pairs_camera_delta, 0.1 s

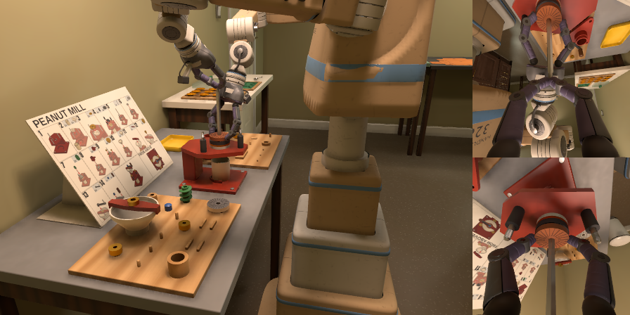R -48 -70 1051, -28 96 6, 71 24 -66, 50, tips 0 -33 145, 0 34 146. L -56 -202 991, 36 42 83, -87 -17 46, 0, tips 0 4 146, 0 -9 147. Base. Camera 478, -2 -93 -37

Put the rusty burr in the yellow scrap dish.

R: position x=+0 y=-7 z=-2 grip=-15 thumb thumb_x=+0 thumb_y=+38 thumb_z=-16 index index_x=+0 index_y=-53 index_z=-27 | L: position x=+1 y=+2 z=+1 rotation rx=-0.3 ry=+0.0 rz=-0.1 thumb thumb_x=+0 thumb_y=-5 thumb_z=-2 index index_x=+0 index_y=+9 index_z=-4 | base forward=+0 left=+0 turn_left=+0.0
